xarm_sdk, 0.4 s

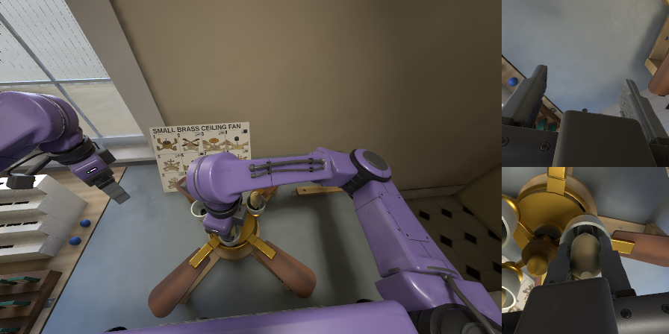R 300 34 252, 0 1 -100, -93 36 0, 31. L 410 329 311, 0 0 -100, -70 -72 0, 81. Base. Camera 128 -7 675, 66 -6 -74, -9 -100 0
right.set_servo_cartesian([299.6, 34.4, 252.4, 179.8, 0.4, -111.3])
right.set_gripper_position(277)
left.set_servo_cartesian([409.6, 329.0, 311.2, -179.9, -0.2, -44.1])
left.set_gripper_position(733)
base.move(0.0, 0.0, 0.0)

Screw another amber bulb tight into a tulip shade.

right.set_servo_cartesian([299.7, 34.8, 251.2, 180.1, 0.2, -169.4])
right.set_gripper_position(205)
left.set_servo_cartesian([410.0, 329.5, 310.7, -179.9, -0.2, -44.1])
base.move(0.1, 0.0, 0.0)
